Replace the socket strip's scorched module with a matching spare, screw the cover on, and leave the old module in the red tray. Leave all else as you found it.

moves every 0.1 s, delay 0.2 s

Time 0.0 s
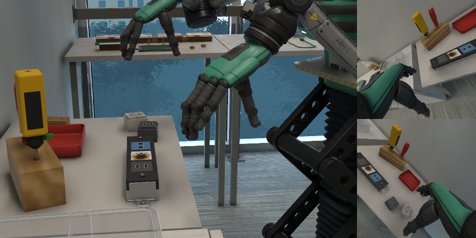C518 R484552536501600500406501465096t515488623i521606624m504606625r487607622l472604602e513534624 L516563437500600500594500535096t515512623i521394624m504394625r487393622l472396602e606566448

hold
B502504500
B508513499
B516526498
B522538498
B527546498
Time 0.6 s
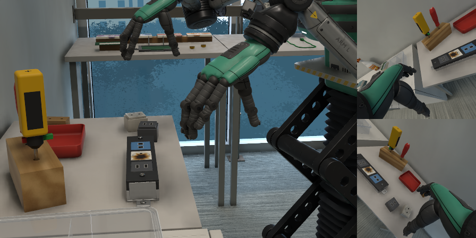C518 R483551532501600500406500466096t515488623i521606624m504606625r487607622l472604602e513534618 L515562433500600499594501535096t515512623i521394624m504394625r487393622l472396602e604566442

B529550498
B529549498
B526545498
B522537498
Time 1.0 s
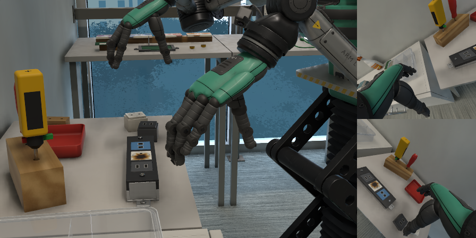C518 R478552503501600501406501466096t515488623i521606624m504606625r487607622l472604602e509534594 L509563404500600500594500534096t515512623i521394624m504394625r487393622l472396602e600566418

B516526498
L501498503 B508514499
hold
hold
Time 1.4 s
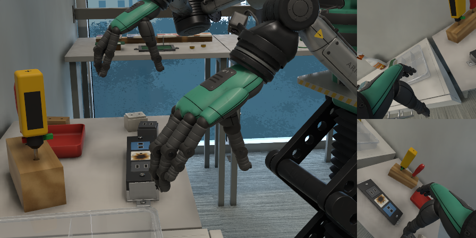C518 R476552492501600501406501467096t515488623i521606624m504606625r487607622l472604602e506534581 L506564393500600500594500534096t515512623i521394624m504394625r487393622l472396602e596566404

hold
hold
hold
hold
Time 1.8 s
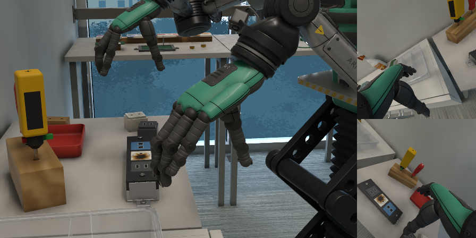C518 R476552494501600500406501467096t515488623i521606624m504606625r487607622l472604602e507534581 L507563395500600500594500534096t515512623i521394624m504394625r487393622l472396602e597566404

hold
hold
hold
R499499499 Lm500501500r500501500
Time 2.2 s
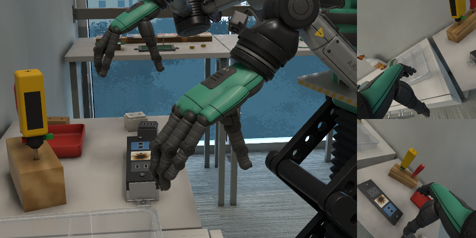C518 R476552494501600500406501467096t515488623i521606624m504606625r487607622l472604602e507534581 L507563394500600500594500534096t515512623i521394624m504394625r487393622l472396602e597566404

R496497494t500503501i500498501m500499500r500499500l500499500 L502499499500503500500t500497501i500502501r500502500l500501501
R491494488t500509503i500495502m500497501r500495500l500497502 L504497500500507500500t500491503i500505502m500503501r500506500l500504502
R483488479500499500500t500504501i500496501m500495500 L508496500500513500500t500496501i500504501m500505500r500504500l500503502
R476483470500498500500t500510502i500495501m500496500r500494500l500496503 L511495499500518500500t500494501i500505501m500503500r500506500l500504502
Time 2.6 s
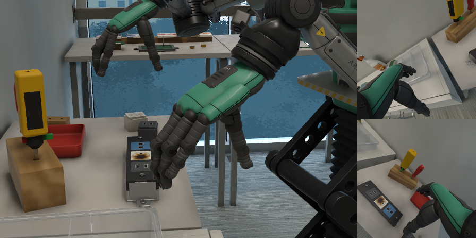C518 R474550491501600500406501466096t515491624i521603625m504605626r488605622l472603603e505534578 L507562394500600499596500529096t515509624i521396625m504395626r488396622l472398603e597566404

R471480464t500500499i500502499m500500499r500499500l500501500 L512494499501520500500t500482503i500509502m500505500r500505500l500504502
R468479461500498501500t500502500i500499499m500496500r500495500l500498501 L512494499501519500500t500497500i500498499m500503500l500501500
R468478460t500501499i500496498m500495500r500495500l500497502 L509495500501515500500i500499498m500504500r500504500l501500500
R468479461499498501500t500506499m500493500r500493500l500495503 L506497500500510500500m500504500l500500501
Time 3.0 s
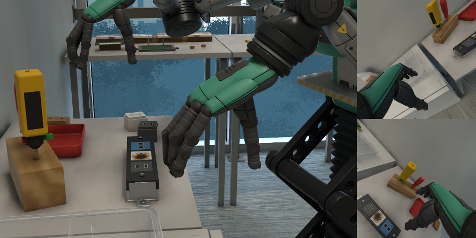C518 R462542476501600501407501464087t515496625i521596627m504601625r488600622l472601604e498531561 L512560394500600500600500501076t515496627i521408628m504401626r488403622l472402605e601564401

R470481463499498501500t500508500i500497498m500490500r500495500l500496502 L503498500t500502500i500499499m500501500r500501500l500502501
R471486465499498501500t500504500m500495500r500495500l501496502 Lt500487501i500499501m500504500l500503502
R470493463499498501500t500504500i500496500m500495500r500495500l500495502 Lt500501499i500499499m500502499
R469500462500498501500t500505500i500497500m500499500 Lt500499500i500501500m500501500
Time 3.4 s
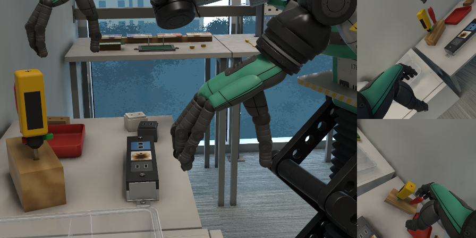C518 R449534460501600501408501461072t515504625i521591625m504591625r488592622l472594607e495522542 L514559394500600500600500492080t515499626i521404627m504404626r488405622l472405607e602564400

R476504471t500516500i500492500m500496500l500497501 Lt500486500i500509500m500505500
R485505482t500501500i500499500m500499500 Lt500502499i500499499m500500501
R493503493t500496500m500498500 Lt500500499i500498500m500501500
R498501499 Lt500511499i500496499m500497500
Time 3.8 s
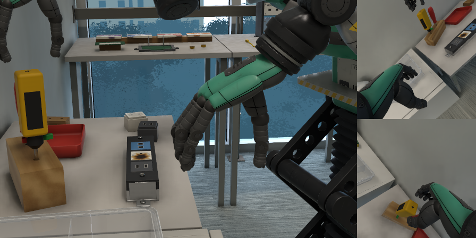C518 R439535447501600501409501460058t515514625i521585626m504588625r488588622l472590609e496516528 L514559394500600500600500493066t515490626i521410627m504408626r488405622l472404607e602564400

R500500501499500501500
Lm500499500
hold
hold
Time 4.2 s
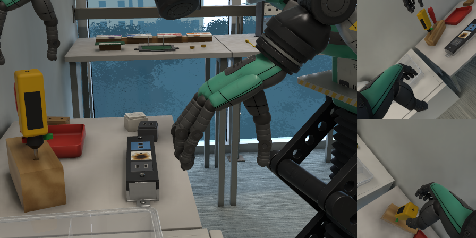C518 R438536446500600500409500460066t515507625i521587625m504587625r488588622l472590609e496517528 L514559394500600500600500493080t515501625i521406626m504406626r488405622l472404607e602564400

R500503501500499500500
R500507501500498500500
R500512502500498500500e499505507
R500517503500498500500
R500522503
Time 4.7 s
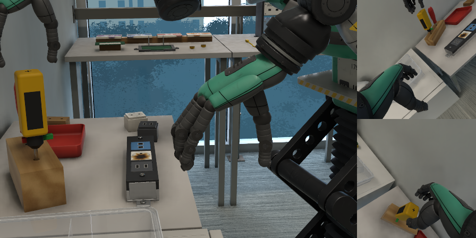C518 R438539447500600500409500458066t515507625i521587625m504587625r488588622l472590609e496518530 L514559394500600500600500493080t515501625i521406626m504406626r488405622l472404607e602564400

R501525501
R500525500
R500522500
R500516500
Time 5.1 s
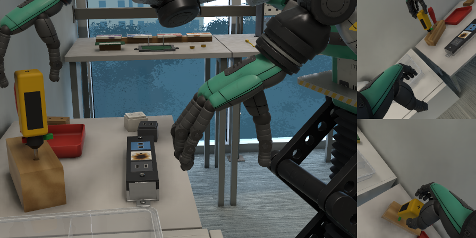C518 R438548447500600500410500457066t515507625i521587625m504587625r488588622l472590609e497524532 L514559394500600500600500493080t515501625i521406626m504406626r488405622l472404607e602564400

R500509500
R501504500
R501501500
hold
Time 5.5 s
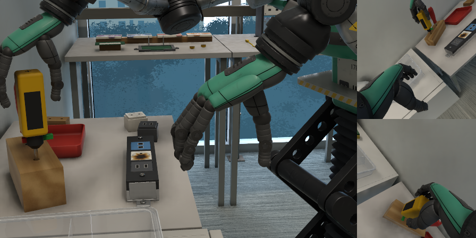C518 R438554447500600500410500457066t515507625i521587625m504587625r488588622l472590609e497526532 L514559394500600500600500493080t515501625i521406626m504406626r488405622l472404607e602564400

Rt500502500i500498500m500497500r500497500l500497500
Rt500504500i500495500m500495500r500495500l500495500
Rm500495500r500495500l500495500
Rt500504500i500495500m500495500r500495500l500495500
Rt500504500i500495500m500495500r500495500l500495500
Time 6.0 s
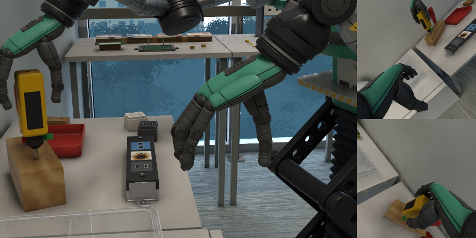C518 R438554447500600500410500457060t515509625i521584625m504584625r488585622l472585609e497526532 L514559394500600500600500493080t515501625i521406626m504406626r488405622l472404607e602564400

Rt500504500i500495500m500495500r500495500l500495500
Rt500504500i500495500m500495500r500495500l500495500
Rt500504500i500495500m500495500r500495500l500495500
Rt500504500i500495500m500495500r500495500l500495500
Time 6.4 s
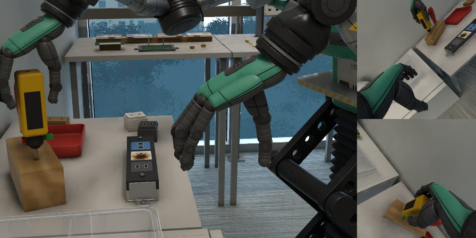C518 R438554447500600500410500457049t515514625i521578625m504578625r488578622l472579609e497526532 L514559394500600500600500493080t515501625i521406626m504406626r488405622l472404607e602564400

Rt500504500i500495500m500495500r500495500l500495500
Rt500505500i500494500m500498500r500495500l500495500
Rt500501500i500499500r500494500l500495500
Rt501516497i500493498m500496499r500496499l500497500
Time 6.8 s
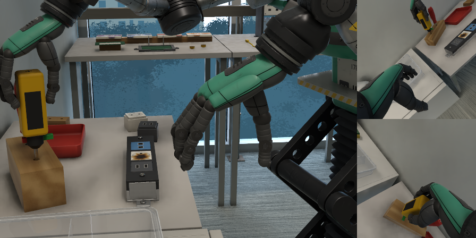C518 R438554447500600500410500457040t515517625i521572626m504572626r488572622l472572609e497526532 L514559394500600500600500493080t515501625i521406626m504406626r488405622l472404607e602564400

Rt502532491i500485496m500492497r500496499
Rt504542484i500479493m500489496r500494498
Rt503540485
Rt503540485i499477493m500487496l500498500
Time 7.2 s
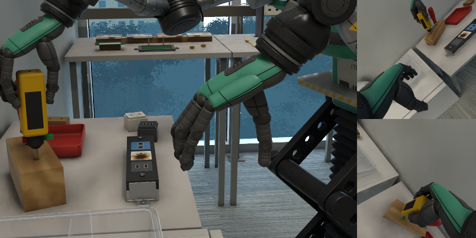C518 R438554447500600500410500457036t516520624i521571625m504571625r487570622l472569609e497526532 L514559394500600500600500493080t515501625i521406626m504406626r488405622l472404607e602564400

Rt502540485i499476493
hold
hold
R500494500
